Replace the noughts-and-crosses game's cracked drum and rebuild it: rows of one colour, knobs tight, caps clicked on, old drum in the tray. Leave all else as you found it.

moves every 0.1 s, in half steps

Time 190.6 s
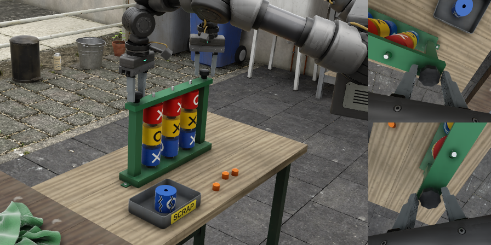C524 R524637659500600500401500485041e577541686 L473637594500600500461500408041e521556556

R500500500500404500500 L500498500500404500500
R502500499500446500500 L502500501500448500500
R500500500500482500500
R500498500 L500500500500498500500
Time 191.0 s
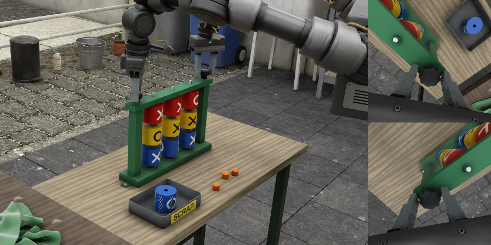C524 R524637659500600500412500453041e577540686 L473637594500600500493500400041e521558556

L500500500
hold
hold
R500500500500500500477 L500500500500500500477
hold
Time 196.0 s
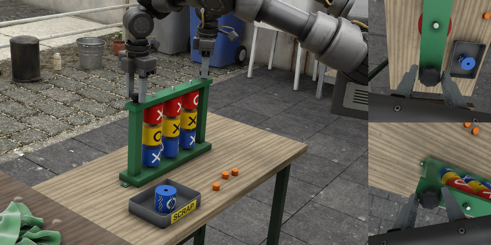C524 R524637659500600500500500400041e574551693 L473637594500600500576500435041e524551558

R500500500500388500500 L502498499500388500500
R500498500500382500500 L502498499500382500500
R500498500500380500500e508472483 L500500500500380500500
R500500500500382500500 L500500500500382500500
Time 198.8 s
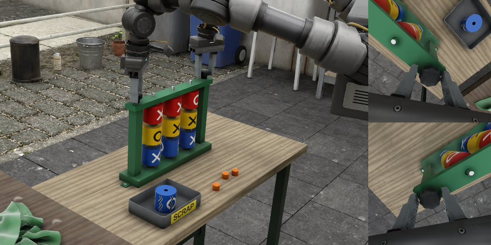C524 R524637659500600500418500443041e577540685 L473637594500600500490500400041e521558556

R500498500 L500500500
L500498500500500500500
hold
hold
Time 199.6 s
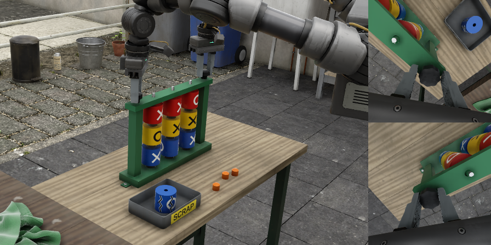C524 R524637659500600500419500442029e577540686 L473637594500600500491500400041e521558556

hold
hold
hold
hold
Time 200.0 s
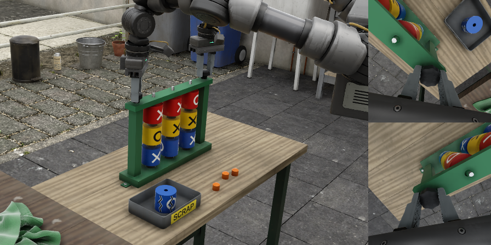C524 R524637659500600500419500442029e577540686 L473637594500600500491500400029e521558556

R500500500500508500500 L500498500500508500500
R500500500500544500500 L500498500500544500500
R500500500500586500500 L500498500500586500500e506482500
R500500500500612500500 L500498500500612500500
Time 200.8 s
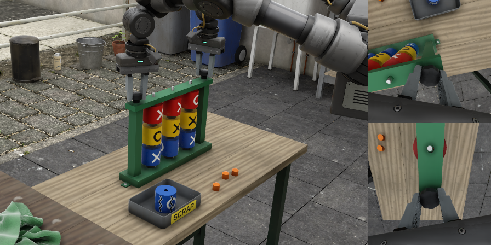C524 R524637659500600500409500542029e575546690 L473637594500600500409500457029e523553557

R502500499500620500500 L500500500500618500500e500500500
R502500499500620500500 L499500498500618500500e498502501
R502500499500620500500e497512505 L499500498500620500500e498506499
R502500499500620500500e499506502 L499500498500620500500
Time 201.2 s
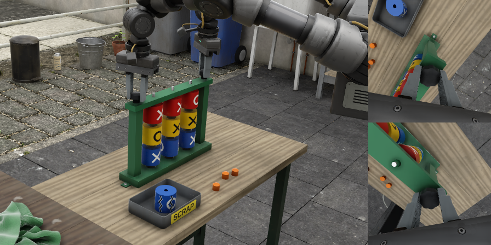C524 R524637659500600500475500597029e574551693 L474637594500600500410500543029e523553557

R502500499500622500500e502498499 L499500498500620500500e501500502
R502500499500622500500e502496499 L499500498500620500500e499502502
R502500499500620500500e500498500 L499500498500620500500
R502500499500620500500e500500500 L498500501500620500500e499500504
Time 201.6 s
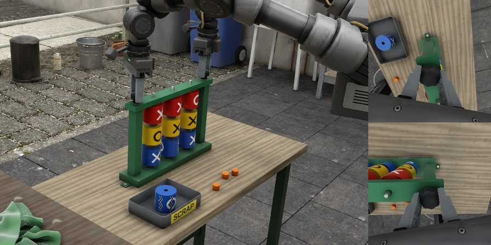C524 R524637659500600500552500586029e574551692 L474638594500600500467500594029e523553557

R502500499500620500500e498502501 L498500501500620500500e499504502
R502500499500622500500e501498498 L498500501500620500500e497508503
R502500499500622500500e500498500 L498500501500620500500e501502502
R501500498500620500500e501496498 L498500501500620500500e501500502
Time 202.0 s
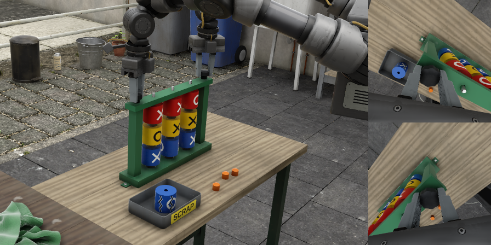C524 R524637660500600500597500523029e574551693 L474638594500600500543500590029e523553557

R501500498500622500500e500502500 L498500501500622500500e501500502
R501500498500620500500e499500498 L498500501500620500500e501502502
R501500498500622500500e499498498 L498500501500620500500e501502502
R501500498500622500500e499498498 L498500501500620500500e501500502
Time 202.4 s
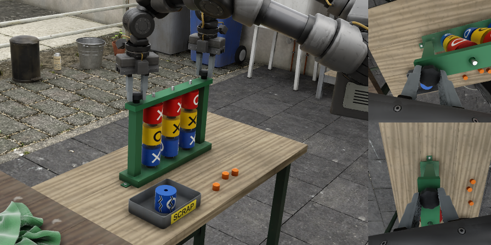C524 R524637660500600500584500446029e574551693 L474638594500600500594500533029e523553557

R501500498500622500500e499496498 L499500502500622500500e501502502
R501500498500620500500 L499500502500620500500e500502500
R501500498500622500500e499500498 L501500502500622500500
R500500500500620500500 L501500502500620500500
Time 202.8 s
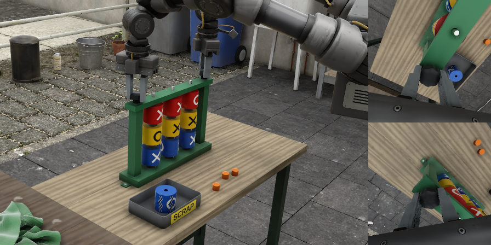C524 R524637659500600500530500405029e574551693 L473638594500600500594500465029e523553557

R500500500500612500500e497510503 L501500502500612500500
R500500500500578500500 L501500502500576500500e505490503
L501500502500536500500
R500500500500508500500
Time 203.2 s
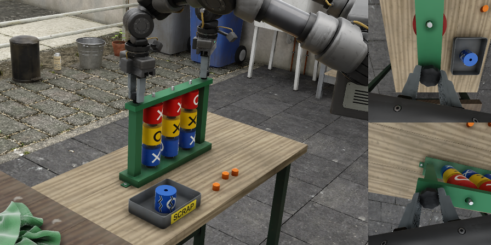C524 R524637659500600500478500403029e573553694 L473638594500600500563500422029e524550558

hold
hold
R500500500500500500512 L501500502500500500512
hold
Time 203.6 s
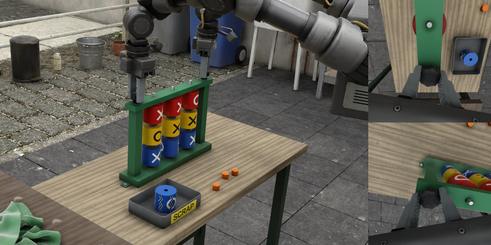C524 R524637659500600500477500403040e573553694 L473638594500600500562500422033e524550558

hold
hold
R502500499500476500500 L499498498500476500500
R502500499500434500500 L499498498500434500500
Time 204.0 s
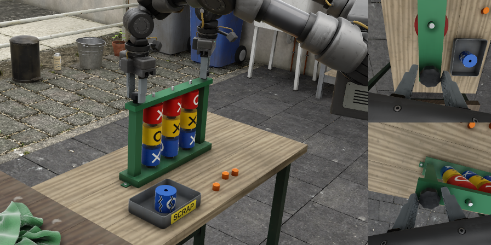C524 R524637659500600500486500401041e573553694 L473638594500600500569500428041e524551558

R500500500500398500500 L499500498500398500500
R500500500500384500500e506472486 L500500500501384502500
R500498500500380500500 L502500499500380500500
R500498500500380500500 L502498499500380500500
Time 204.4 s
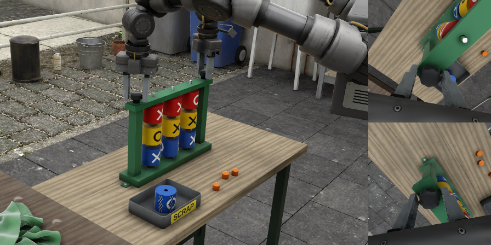C524 R524637659500600500558500418041e575548691 L473638594500600500600500495041e522555556

R500498500500380500500e508474483 L502500499500380500500
R501500502500382500500 L500500500500380500500e498508499
R500500500500382500500 L500500500500382500500e501500502
R502500499500380500500 L500498500500380500500e502494501
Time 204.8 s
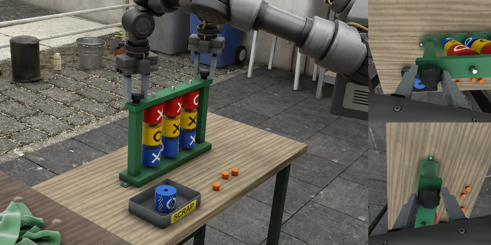C524 R524637659500600500598500483041e576543688 L473638594500600500575500567041e521557556

R502498499500380500500e505484488 L502500499500380500500e501500502
R500498500500382500500e502496499 L500500500500380500500e500500500
R500500500500380500500 L500500500500380500500e499500502
R498502501500380500500e501500502 L500500500500380500500e501496502
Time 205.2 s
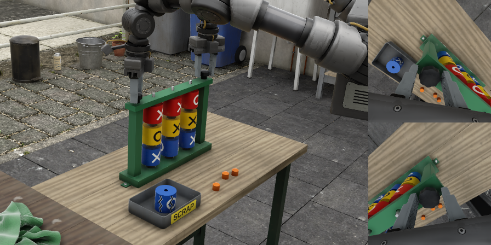C524 R524637659500600500582500557041e577541686 L473638594500600500505500600041e521557556

R501500502500380500500e501500502 L500500500500380500500
R502500499500380500500e500504506 L502500499500380500500e500502500
R500498500500382500500e501500504 L500500500500382500500e501498502
R500500500500380500500e501500502 L500500500500380500500e501494504
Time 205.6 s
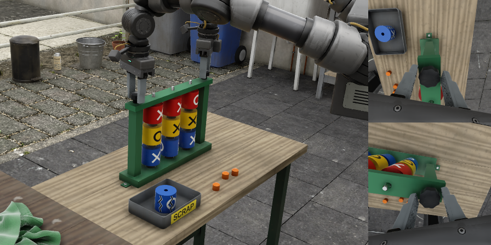C524 R524637659500600500517500599041e577541687 L473638594500600500433500574041e521557556

R500500500500380500500e500498500 L500498500500380500500
R500500500500380500500e500498500 L502498501500382500500e500500500
R500500500500382500500e500500500 L502500499500382500500e501498502
R500500500500382500500e500500500 L500500500500382500500
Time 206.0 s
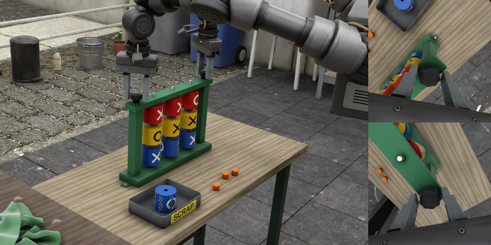C524 R524637659500600500451500587041e577541687 L473638594500600500401500515041e521557556

R502498499500382500500e501500502 L500500500500380500500e500502500
R502498499499378498500 L500500500500378500500e500500500
R502500499499378498500e500500500 L502500499500380500500e502496501
R500500500500378500500e499504502 L502498499500380500500e500498500
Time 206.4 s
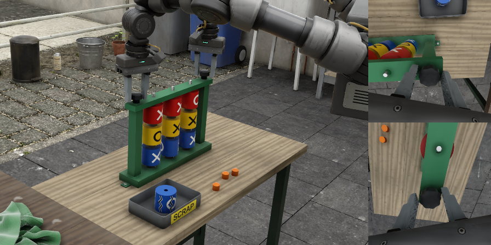C524 R524637659500600500401500517041e577540686 L473638594500600500425500433041e521557556

R500500500500380500500 L500500500500380500500e501500502
R500500500500382500500 L500500500500380500500e500502500
R500500500500406500500 L500500500500404500500
R500498500500446500500 L502498499500444500500
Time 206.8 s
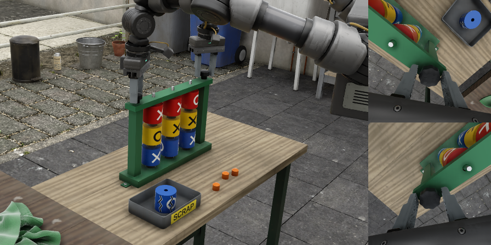C524 R524637659500600500413500450041e577539684 L473638594500600500486500401041e521557556

hold
L500500500
R501500502500500500500
L500500500
hold
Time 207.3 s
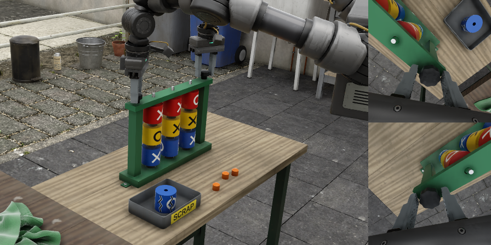C524 R524637659500600500415500447041e578538684 L473638594500600500489500401041e521558557

R500500500500500500477 L500500500500500500477
hold
hold
hold
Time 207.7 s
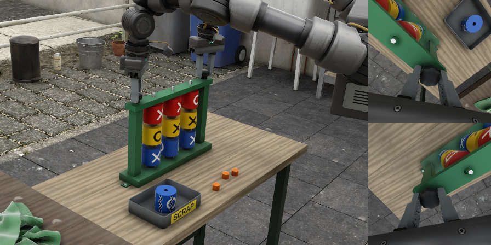C524 R524637659500600500415500447029e578539684 L473638594500600500490500401030e521558557

hold
hold
R502500499500508500500 L502500499500508500500
R502500499500544500500 L502500499500544500500
R500500500500584500500 L502500499500586500500
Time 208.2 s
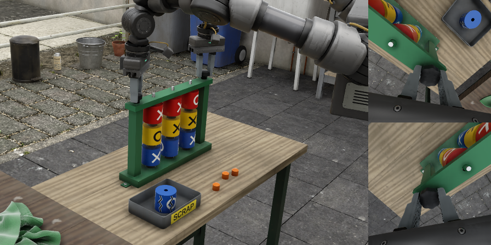C524 R524637659500600500411500455029e578539684 L473638594500600500481500402029e521557557

R500500500500612500500 L502500499500614500500
R502500499500618500500 L502500499500620500500
R502500499500620500500 L502500499500620500500
R502500499500618500500 L502500499500620500500e502490501
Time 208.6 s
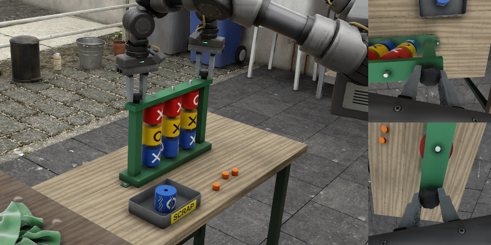C524 R524637659500600500407500537029e576544688 L473638595500600500413500450029e522554557

R502500499500618500500 L501500498500620500500
R502500499500618500500 L499500498500618500500e500500500
R502500499500620500500 L499500498500618500500e499502502
R502500499500620500500 L499500498500620500500e498504501
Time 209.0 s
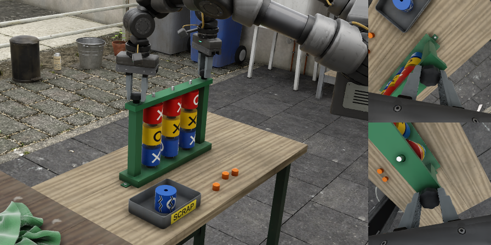C524 R524637659500600500460500592029e574549692 L473638595500600500403500526029e523553557

R502500499500618500500e496514507 L499500498500620500500
R502500499500618500500e499506502 L499500498500620500500e499498504
R502500499500620500500e500498500 L499500498500620500500e499504502
R502500499500618500500e501496498 L498500499500618500500e497508503
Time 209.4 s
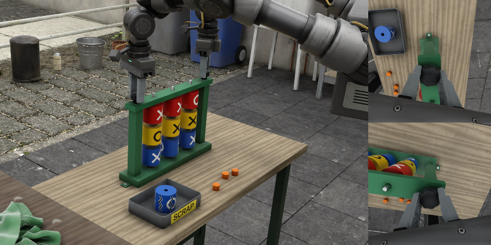C524 R524637659500600500536500593029e574551693 L474638594500600500450500587029e523553557

R502500499500620500500 L498500499500620500500e499502504
R502500499500618500500e499500498 L498500499500620500500e499500504
R502500499500618500500e500500500 L498500499498620501500e499502504
R502500499500618500500e501494496 L498500501498620501500e499504504
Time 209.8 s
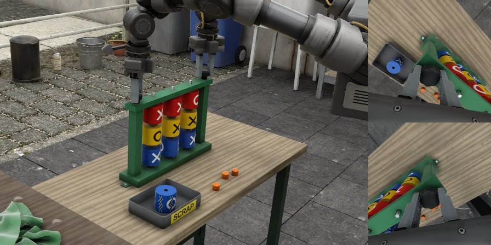C524 R524637659500600500591500541029e574551693 L474638594500600500527500596029e523553556

R502500499500618500500 L498500501498620501500
R502500499500618500500e499498496 L498500501498620501500e501500504
R502500499500620500500e499498496 L498500501498622501500e499502502
R502500499500620500500e500494494 L498500501500620500500e497506503
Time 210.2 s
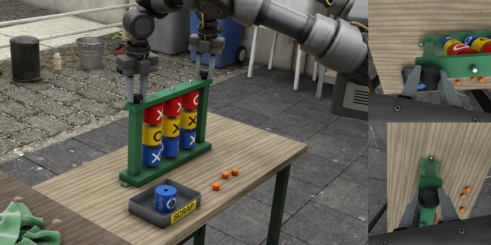C524 R524637659500600500594500465029e574551693 L474638594500600500587500549029e522553557

R501500498500620500500e498502499 L499500502500620500500e501500504
R502500499500618500500e499502496 L499500502501620502500e499498502
R502502499500620500500e499500498 L499500502501622502500e499500502
R502502499500618500500e499500498 L499500502501620502500
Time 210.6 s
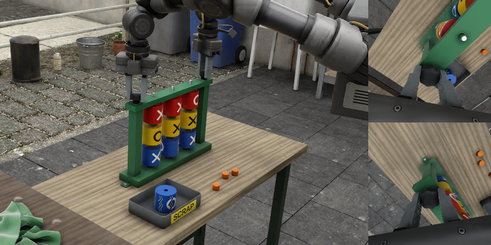C524 R524637659500600500541500409029e574551693 L473638594500600500596500473029e523553557

R502502499500620500500 L501500502501620502500
R502502499500612500500e497512503 L501500502501612502500
R500500500500576500500 L501500502500578500500
R500500500500534500500
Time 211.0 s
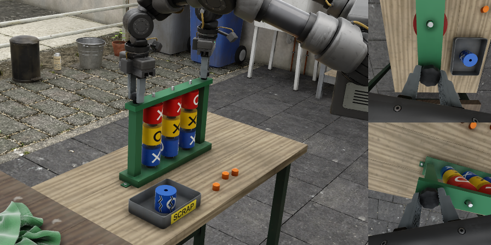C524 R524637659500600500481500402029e574552693 L473638594500600500562500422029e524550558

hold
hold
R500500500500500500512 L501500502500500500512
hold
hold
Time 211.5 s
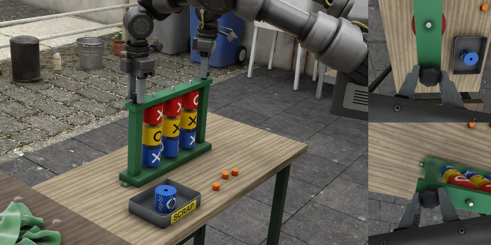C524 R524637659500600500480500402032e574552693 L473638594500600500561500421041e524550559

hold
R502500499500492500500 L500500500501492502500
R502500499500456500500 L500500500501456502500
R502500499500416500500 L502500499500416500500
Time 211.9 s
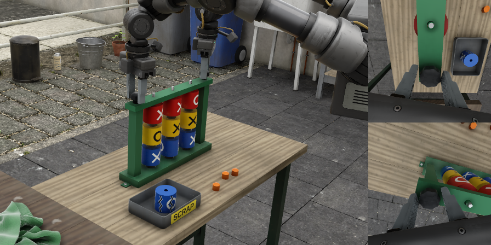C524 R524638659500600500489500401041e574552693 L473638595500600500568500427041e524551558

R500500500500388500500e506472486 L502498499500388500500
R500500500500380500500 L499498498500380500500
R500498500500380500500 L499500498500380500500
R500498500500380500500 L500500500500380500500
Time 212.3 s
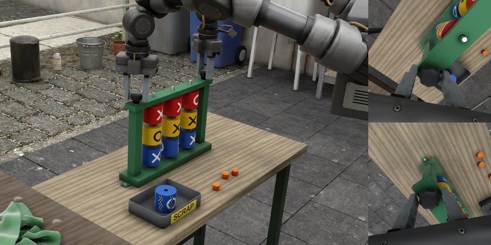C524 R524638659500600500560500420041e575547691 L473638594500600500600500493041e522555557

R500500500500382500500e507472481 L501500502500380500500e495516497
R500500500500382500500 L500500500500382500500e498506499
R500500500500380500500 L502500499500382500500
R502498499500380500500e503488491 L502500499500380500500e500500500
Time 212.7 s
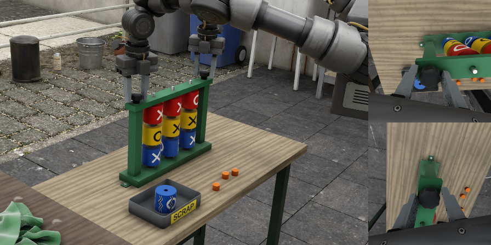C524 R524638659500600500599500485041e576542687 L473638594500600500576500565041e521557556

R500500500500380500500e501496498 L500500500500380500500e502496499
R501500502500382500500 L500498500500380500500
R501500502500382500500e500500500 L501500502500382500500e500502500
R500498500500382500500e499504504 L500500500500382500500e501498502
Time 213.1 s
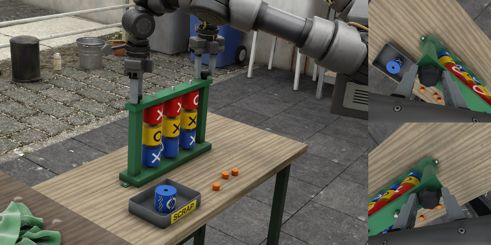C524 R524638659500600500580500559041e577541686 L473638594500600500507500600041e521558556

R500500500500380500500 L499500498500380500500
R500500500500380500500e500500500 L502498499500380500500e500500500
R502500499500380500500 L502500499500380500500e500498500
R502500499500380500500e501502502 L500498500500380500500e503492503
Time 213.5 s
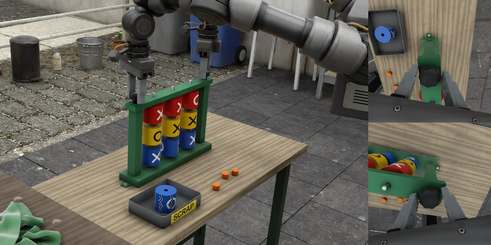C524 R524638659500600500515500599041e577541686 L473638594500600500434500575041e521557556

R501498502500380500500e499502504 L500500500500380500500
R500500500500388500500 L502500499500386500500e499500502
R498500501500424500500 L500500500500424500500
R500500500500466500500 L500500500500466500500
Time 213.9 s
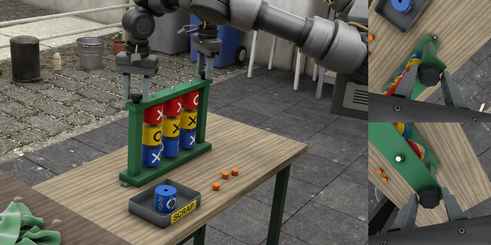C524 R524638659500600500448500585041e577541686 L473638594500600500401500516041e521557556

R502500499500492500500
hold
hold
R500500500500500500477 L500500500500500500477
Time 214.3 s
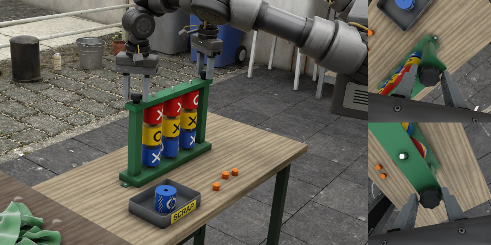C524 R524638659500600500445500583041e577541686 L473638594500600500401500512041e521557556

hold
hold
L500500500
hold
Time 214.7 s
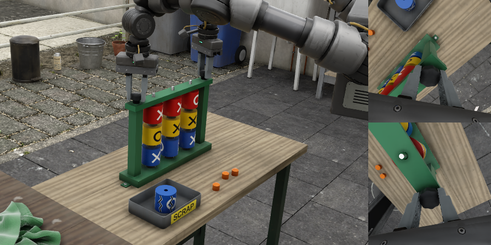C524 R524638659500600500445500583029e577541686 L473638594500600500401500512029e521557556

hold
R502500499500522500500 L500500500500524500500
R502500499500562500500 L500500500500568500500
R502500499500596500500 L500500500500606500500e510474505
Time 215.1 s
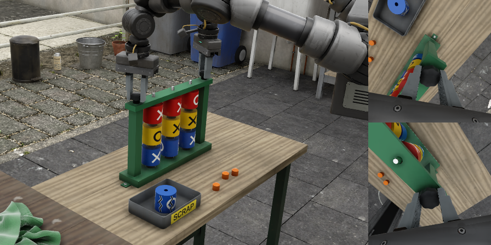C524 R524638659500600500466500594029e576541687 L473638594500600500407500537029e521556556

R502500499500612500500 L500500500500622500500e508478506
R500500500500616500500 L500500500500626500500e506488505
R500500500500616500500 L500500500500624500500e501498502
R500500500500616500500 L500500500500626500500e501500502
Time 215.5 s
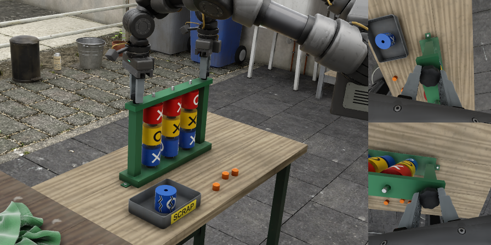C524 R524638659500600500539500592029e575546690 L473638594500600500464500593029e523554557

R500500500500614500500 L500500500500624500500e500500500
R500500500500612500500 L500500500500624500500e500500500
R500500500500614500500e497514509 L500500500500626500500e498502501
R502500499500614500500 L500500500500626500500e499502498
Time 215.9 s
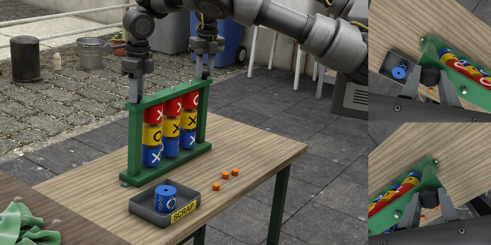C524 R524638659500600500591500541029e574551692 L473638594500600500543500590029e522553557

R502500499500614500500e501500502 L500500500500624500500e500502500
R502500499500612500500 L500500500500624500500e500502500
R502500499500612500500e502496499 L500500500500624500500e499502502
R502500499500612500500 L500500500500610500500
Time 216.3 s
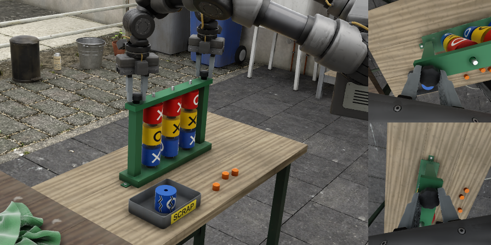C524 R524638659500600500595500469029e574551693 L473638594500600500595500531029e522554557

R502500499500614500500e502494499 L500500500500586500500
R502500499500602500500 L500500500500566500500e501498502
R502500499502580499500 L500500500500556500500e496508501
R502500499502564499500e500502500 L500500500500544500500
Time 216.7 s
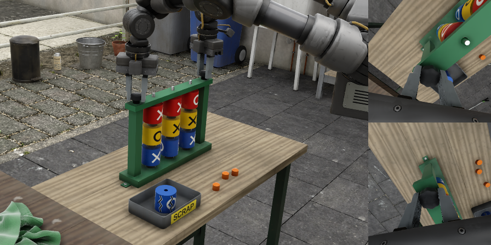C524 R524638659500600500560500420029e574552693 L473638594500600500599500488029e522553557

R502500499502556499500e503492497 L500500500500526500500
R502500499500542500500
R502500499500526500500
hold
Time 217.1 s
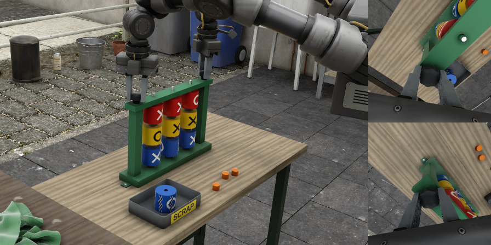C524 R524638659500600500540500408029e574551693 L473638594500600500598500482029e522554557

hold
hold
R502500499500502500521 L500500500500502500521
hold
hold
